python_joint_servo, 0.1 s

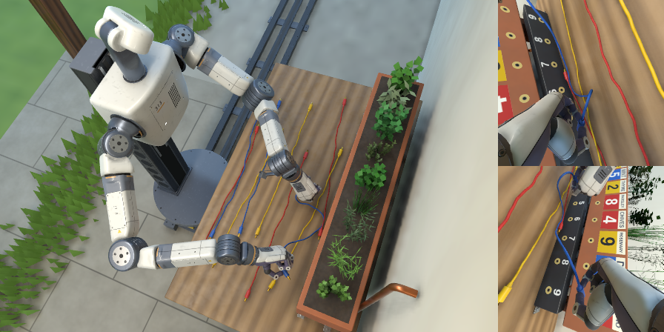R joints 51 56 -47 92 56 -42 -46, 698 -356 145, 64 -38 -67, 50 86 0, 3, tips 17 33 107, 18 58 108, 6 45 62, -10 43 56, -22 42 51. L joints 60 -1 -60 66 21 -82 -17, 667 -16 59, 29 59 -75, -56 75 36, 3, tips 17 -33 107, 18 -58 108, 7 -45 63, -10 -43 56, -22 -42 51. Torso joints 661. Base. Camera 799 -553 1422, -26 35 -90, 91 40 -10
right.servo_j([0.889, 0.983, -0.827, 1.599, 0.973, -0.732, -0.794])
right.gripper.move(0.003)
right.move_thumb(0.017, 0.033, 0.107)
right.move_index(0.018, 0.058, 0.108)
right.move_middle(0.006, 0.045, 0.062)
right.move_ring(-0.010, 0.043, 0.056)
right.move_little(-0.022, 0.042, 0.051)
left.servo_j([1.051, -0.014, -1.054, 1.160, 0.370, -1.432, -0.300])
left.gripper.move(0.003)
left.move_thumb(0.017, -0.033, 0.107)
left.move_index(0.018, -0.058, 0.108)
left.move_middle(0.007, -0.045, 0.063)
left.move_ring(-0.010, -0.043, 0.056)
left.move_little(-0.022, -0.042, 0.051)
torso.move(0.661)
base.move(0.000, 0.000, 0.000)

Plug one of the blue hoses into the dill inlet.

right.servo_j([0.903, 0.991, -0.845, 1.596, 1.132, -0.708, -0.963])
right.gripper.move(0.000)
right.move_thumb(0.018, 0.045, 0.100)
right.move_index(0.020, 0.047, 0.102)
right.move_ring(-0.010, 0.042, 0.056)
right.move_little(-0.021, 0.041, 0.051)
left.servo_j([1.031, -0.003, -1.066, 1.199, 0.385, -1.315, -0.385])
left.gripper.move(0.000)
left.move_thumb(0.018, -0.044, 0.101)
left.move_index(0.021, -0.046, 0.101)
left.move_middle(0.007, -0.044, 0.064)
left.move_ring(-0.010, -0.042, 0.056)
left.move_little(-0.021, -0.042, 0.051)
base.move(0.000, 0.000, 0.001)
